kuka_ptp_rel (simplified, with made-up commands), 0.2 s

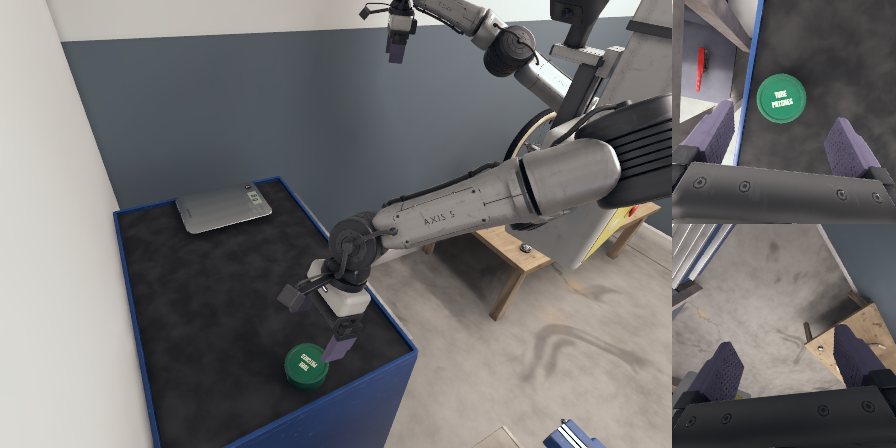R joints 122 -17 -115 19 -48 108 -13, 605 61 342, 0 1 -100, 76 -65 0, 94. L joints 34 145 -76 116 100 -41 -115, 100 714 125, 5 37 -93, 99 -12 0, 94. Torso joints 403. Base. Camera -178 952 631, 57 -53 -62, -63 -77 7

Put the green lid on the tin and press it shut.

R: PTP_REL {A1 0.19, A2 0.69, A3 0.12, A4 1.72, A5 0.12, A6 -0.74, A7 0.71}
L: PTP_REL {A1 3.92, A2 1.14, A3 1.52, A4 1.70, A5 -1.43, A6 -4.59, A7 0.83}
SET_torso({t1 2.0})
